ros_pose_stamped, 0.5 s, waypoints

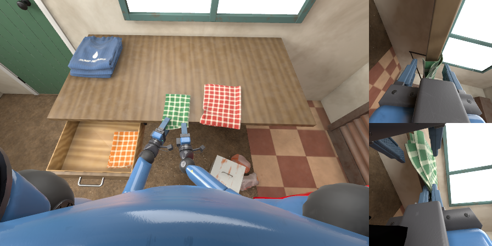R 500 23 804, 99 12 -9, 9 0 100, 10. L 520 115 788, 92 -38 -9, 9 0 100, 67. Base. Camera 95 3 1595, 47 2 -88, 4 -100 0
right_pose: {position: {x: 0.5001, y: 0.0231, z: 0.8038}, orientation: {x: 0.494, y: 0.548, z: 0.508, w: 0.446}}
right_gripper: {position: 0.0103}
left_pose: {position: {x: 0.5196, y: 0.1151, z: 0.7884}, orientation: {x: 0.606, y: 0.420, z: 0.367, w: 0.568}}
left_gripper: {position: 0.0667}
base: {forward: 0.0000, left: 0.0000, turn_left: 0.000}

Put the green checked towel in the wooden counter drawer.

right_pose: {position: {x: 0.4883, y: 0.0229, z: 0.8040}, orientation: {x: 0.493, y: 0.548, z: 0.507, w: 0.446}}
right_gripper: {position: 0.0065}
left_pose: {position: {x: 0.5198, y: 0.1152, z: 0.7845}, orientation: {x: 0.606, y: 0.420, z: 0.366, w: 0.568}}
left_gripper: {position: 0.0757}
